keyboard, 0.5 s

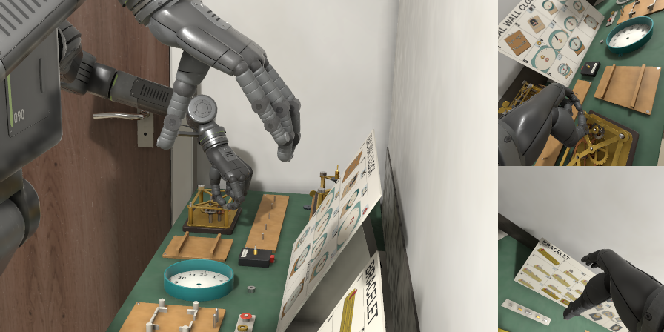R -19 186 715, 0 100 0, 99 0 -13, 96, tips 15 -12 123, 21 106 124, 4 106 125, -13 107 122, -28 104 102. L -36 566 1581, 0 100 0, -70 0 72, 2, tips 18 -35 106, 19 -59 108, 7 -45 63, -10 -42 56, -22 -41 51. Base. Camera 621, 1 28 96, 100 -2 0

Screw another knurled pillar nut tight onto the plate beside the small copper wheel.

L> r1 w1 z2 thumb -2 22 12 index -4 -20 12 ring 0 0 -1 little -1 -1 -1
